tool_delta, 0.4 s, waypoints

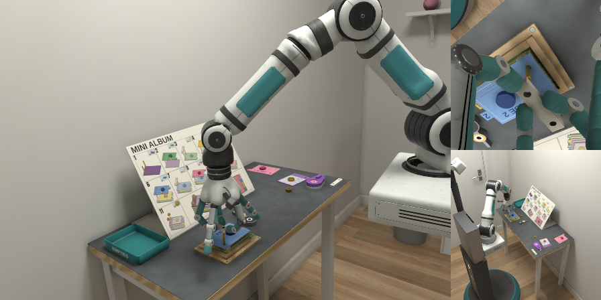R -37 463 818, 0 100 0, -77 1 63, 27, tips 0 -18 131, 100 -33 140, 15 18 132, -14 18 132, -100 -32 140. Base. Camera 1339, -2 29 96, 100 7 0

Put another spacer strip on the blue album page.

R500500502500500499484t500502499i501500499m497498498r503498498l499500499 B499500500
